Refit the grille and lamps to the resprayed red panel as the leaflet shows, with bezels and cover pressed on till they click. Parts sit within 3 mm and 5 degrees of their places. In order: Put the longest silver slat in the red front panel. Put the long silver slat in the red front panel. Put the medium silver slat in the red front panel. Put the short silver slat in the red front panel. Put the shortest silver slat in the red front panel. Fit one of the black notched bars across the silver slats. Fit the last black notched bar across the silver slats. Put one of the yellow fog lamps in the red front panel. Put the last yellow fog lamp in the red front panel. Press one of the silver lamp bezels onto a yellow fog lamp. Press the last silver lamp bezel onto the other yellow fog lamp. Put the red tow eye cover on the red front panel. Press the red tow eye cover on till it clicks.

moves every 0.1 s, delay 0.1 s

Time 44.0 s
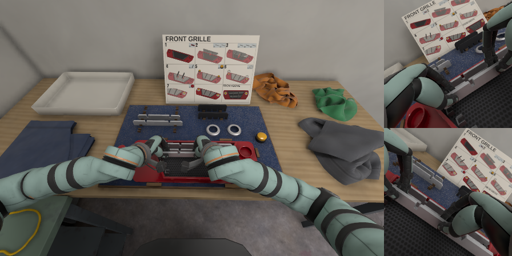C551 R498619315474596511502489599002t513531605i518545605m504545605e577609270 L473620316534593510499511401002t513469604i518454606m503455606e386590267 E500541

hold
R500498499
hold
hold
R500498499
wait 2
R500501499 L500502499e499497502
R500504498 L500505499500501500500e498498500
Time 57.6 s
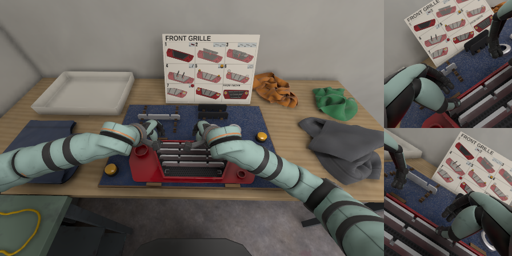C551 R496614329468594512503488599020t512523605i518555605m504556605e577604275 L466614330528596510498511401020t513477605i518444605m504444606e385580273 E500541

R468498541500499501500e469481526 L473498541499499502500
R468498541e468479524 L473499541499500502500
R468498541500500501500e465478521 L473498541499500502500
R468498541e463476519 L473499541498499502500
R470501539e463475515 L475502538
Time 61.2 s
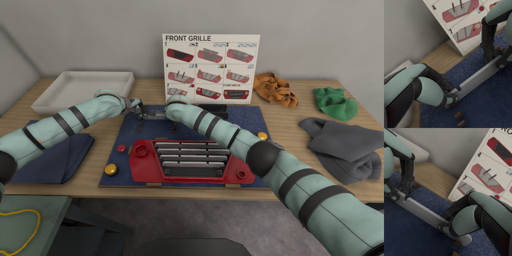C551 R467627366466594510501490599002t513532604i518547605m504546605e541587291 L442627366522597505499505400001t513467605i518454605m504454606e390576280 E500541

R501491499 L501492499
R501484499t501514495 L501485499501500500500
R502477497 L502476497
R504472493 L504471494
R510474485e516500503 L509473485
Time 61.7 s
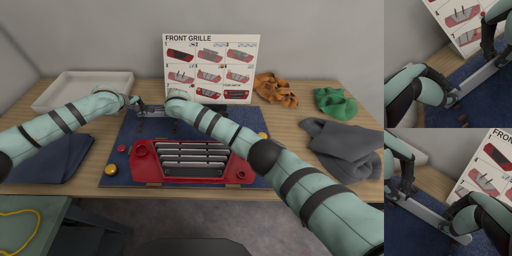C551 R467621365466594510501490599001t512533604i517547605m503547606e542586292 L442621366522597505499506400001t513467605i518454605m503454606e388573279 E500541

R515480475500499500500 L515480475
R521488465 L521488465501500500500
R525495457 L525494457
R527499454 L527497454
R527499453e530521481 L528499453
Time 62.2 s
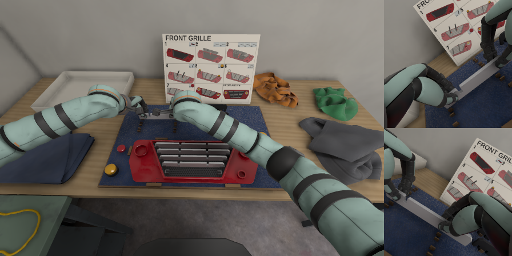C551 R475612353466594511501489599001t512533604i517547605m503547606e556593289 L449612353522597507499507400001t513467605i518454605m503454606e383571276 E500541

R528500453e529519480 L528500453
R528500453e527518478 L528500453500500500500
R527500454e525518477 L528499454
R527500454e524516476 L528499454
R527501453e524515474 L528501453
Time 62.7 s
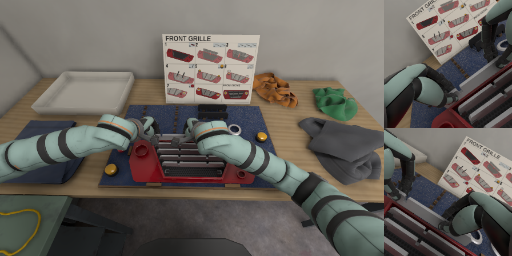C551 R491612326466593511501489599001t513533604i517547605m503547606e571604277 L466612326522597508499509400001t513467605i518454605m503454606e385576275 E500541

R526503455e523513472 L527502454
R522507462e521510473 L523506461
R517511470e519507477 L518511470
R511514481 L511513482
R505513491 L505512491
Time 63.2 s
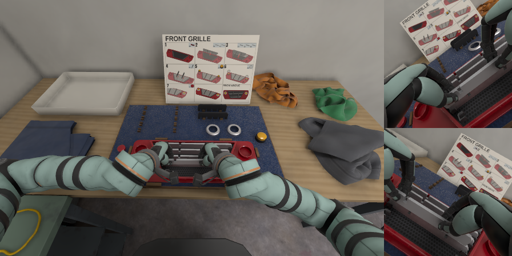C551 R503615304466593511501489599001t512533604i517547605m503547606e584611263 L478616305522597508499508400001t513467605i518454605m503454606e394587278 E500541

R501507496 L501506497
L500501498
R500499499
hold
hold
hold
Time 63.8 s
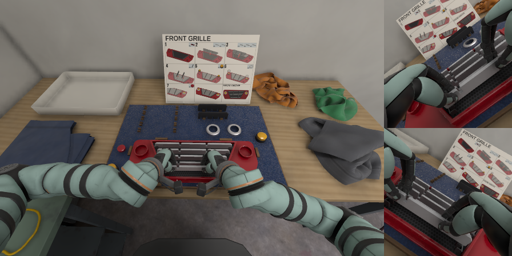C551 R505619302466594510501490599001t512533604i517547605m503547606e586612260 L480619302522597507499508400001t513467605i518454605m503454606e396590277 E500541

hold
R499499500
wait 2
R500498499
Rm500494497
R500500498501501500500 L500500499501501500500
R499502497 L500503499
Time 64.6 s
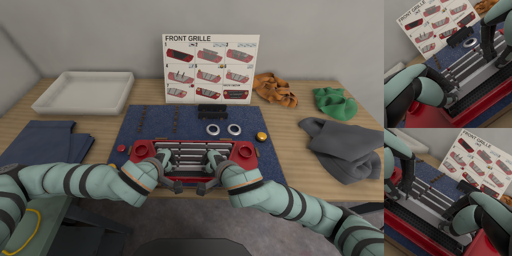C551 R505619302466594510501490599001t512533604i517547605m503547606e586612260 L480619302522597508499508400001t513467605i518454605m503454606e396590277 E500541

R499504497501501499500 L500505498501501499500
R500506498501501499500 L500506499
R500507499 L500506499501500500500e499500499
R500507499501500500500t501513495m501494497 L501507499501500500500
R500507499 L501506499
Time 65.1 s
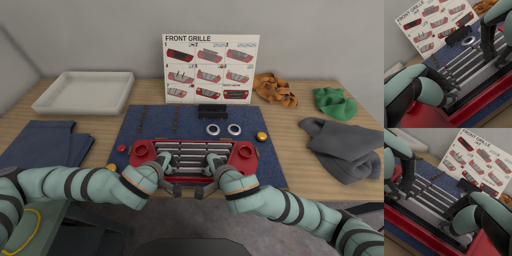C551 R504623302467594512502488599001t512533604i517547605m503546605e586613258 L479623302523597509497510400001t513467605i518454605m503454606e395591276 E500541

R500506499 L500505499
R500503499 L500504499
hold
hold
Rt501510497i500493498m501495498 Lt501489496i500506498m500504498
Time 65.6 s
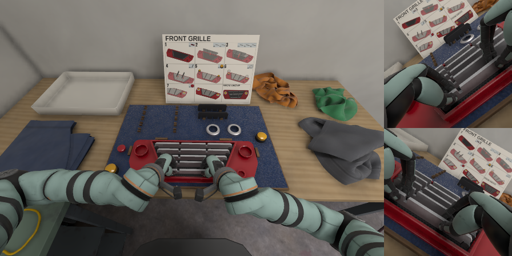C551 R504626302467594513502487599001t512533604i517547605m503547605e587612257 L479626302523597509497510401001t513467605i518454605m503454606e394592275 E500541

R500499499t500503499i500498499m500498499 Lt500496499i500502500m500501500
Rt500499500i500501500m500501500 Lt500501500i500499500m500499500
Rt500499500i500502500 Lt500501500i500499500m500499500
Rt500498500i500502500m500502500 Lt500502500i500498500m500498500
Rt500498500i500502500m500503500 Lt500502500i500497500m500497500
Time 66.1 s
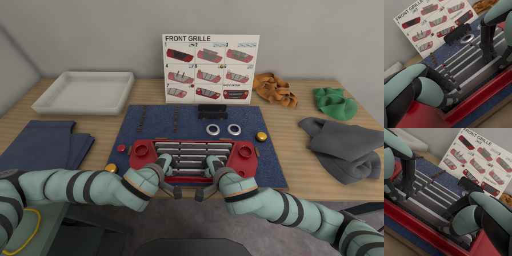C551 R504626302467594513502487599004t512531605i517548605m503547606e587612257 L479626303523597509497510401004t512469605i518452605m503453606e394592275 E500541

Rt500496500i500504500m500505500 Lt500505500i500495500m500493500
Ri500502500m500506500 Li500497500m500492500
Rm500507501 Lt500502499
Rm500507501 Lm500492501
Rt500499500 L500498501m500492502
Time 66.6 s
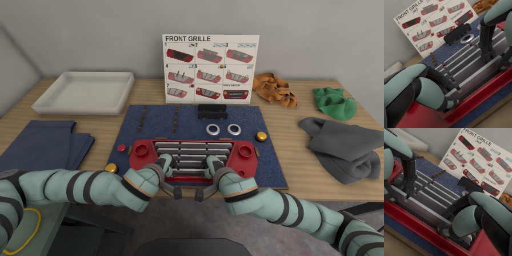C551 R504626302467594513502487599010t512528605i517552605m503549604e587613258 L480626303523597509497510401010t512473605i518448605m503452604e394592275 E500541

R500494501m499507501 L500493501m500491502
R500487502t500498500e497498507 L500486501
R501476505t500499500m499507502e494497512 L499475502m500493502
R502470510500500498500t500497500i500503500m500503501e490496516 L496465503t500504500i500496500m500498500
R506475524500501496500t501496500i500504500m501500500e492490521 L486467510500499500500t500509501i500491500m500495500
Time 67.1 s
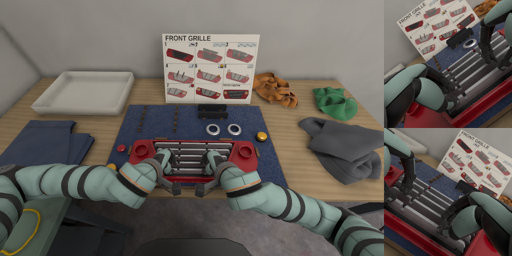C551 R505618303467594512502488599015t512527604i517551605m502557606e586612259 L479617303523597509497510401016t512473604i518448605m503442606e394589276 E500541

R509483537501501494500e498484525 L474476519499497500500t500514501i500486500m500490500
R511492544501501493500t501498500e502481526 L466487526498496500500t500517500i500483500m500486500
R511496548500501493500e503480524 L461494530498496500500t500519500i500482500m500484500
R512497548500501493500m500499500e501480522 L459497531499496500500t500518500i500483500m500484500
R512497547501501493500e499480520 L459498531499496500500
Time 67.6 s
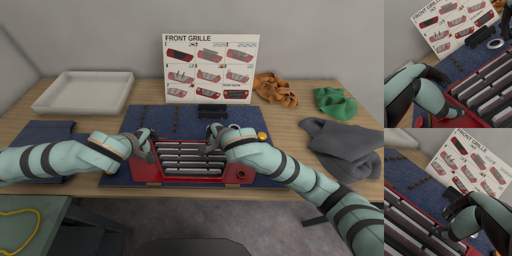C551 R510613326479597512502488599020t513523604i517555605m503556605e584604272 L462609316522597508503507400056t512495605i518426606m503426606e382575273 E500541

R512498547501501493500e497481520 L460498531499496500500
R513498547501501493500e495481520 L460498531499496500500
R513499548501501493500e493481519 L460499531498496500500m500500499
R512499547501501493500 L460498531498496500500
R511501542501501494500 L460498531499495501500
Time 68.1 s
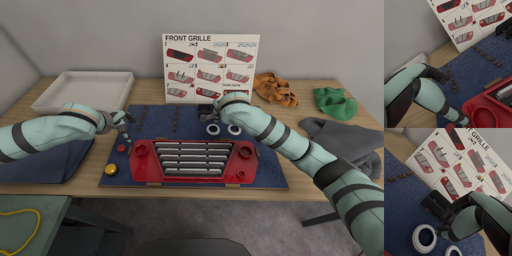C551 R517613353493599513502488599020t513523604i517555605m503556605e582593284 L440609334522597505510503401074t512504605i518418606m503418605e372565264 E500541

R510504536502501495500 L461498530499495501500
R507507524502500496500 L464498528499496500500
R504508511 L468498524499497500500
R502504503 L477498517
L487498510500498501500
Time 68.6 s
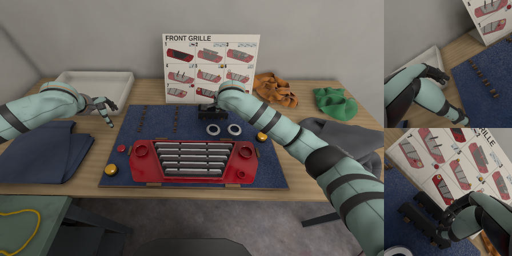C551 R521617367500599513502487599020t513523604i517555605m503556605e577587289 L420609349522598504517500401074t512504605i518418606m503418605e371561263 E500541

R501499499 L495498504
hold
hold
hold
hold
R501502498
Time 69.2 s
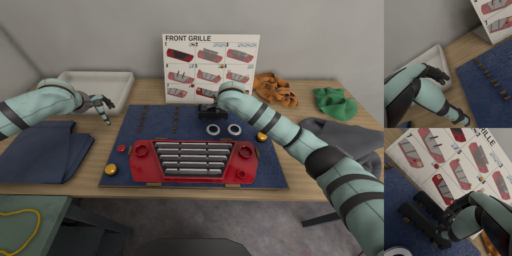C551 R521617367500599514502486599020t513523604i517555605m503556605e577588289 L417609351521598504519500402074t512504605i518418606m503418605e371561263 E500541

R501506498500500499500
R501509499
R501511499t500503500i500497500m500497500
R501510498t500505500i500495500m500494500
R501507498t500505500
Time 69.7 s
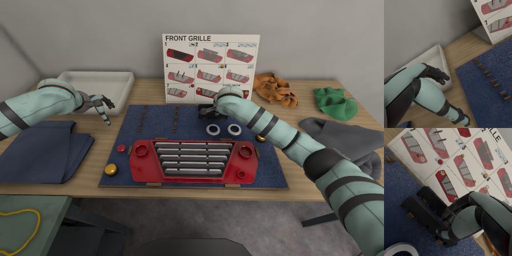C551 R521622367501599514502486599017t513524605i517554605m503554606e576589288 L417609351521598504519500402074t512504605i518418606m503418605e371561263 E500541

R501503499t500505500i500495500m500494500
Rt500505500i500495500m500494500
Rt500505500i500495500m500494500
Rt500505500i500494500m500494500
Rt500501500m500498499
